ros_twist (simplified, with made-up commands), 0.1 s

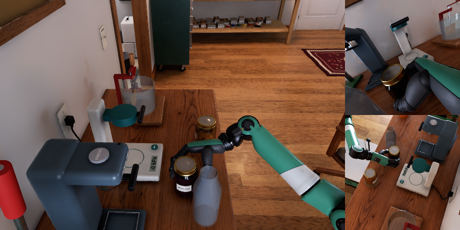R 549 -182 47, 39 72 -57, 88 -47 0, 72, tips 22 12 154, 30 103 154, 6 105 154. Camera 549 368 713, 5 -80 -59, -100 -5 -3

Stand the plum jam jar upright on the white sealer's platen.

twist: {linear: {x: 0.011, y: -0.001, z: 0.056}, angular: {x: 0.00, y: 0.00, z: 0.00}}
gripper: {position: 0.057}
thumb: {thumb_x: 0.000, thumb_y: 0.000, thumb_z: 0.000}
index: {index_x: 0.000, index_y: 0.000, index_z: 0.000}
middle: {middle_x: 0.000, middle_y: 0.000, middle_z: 0.000}
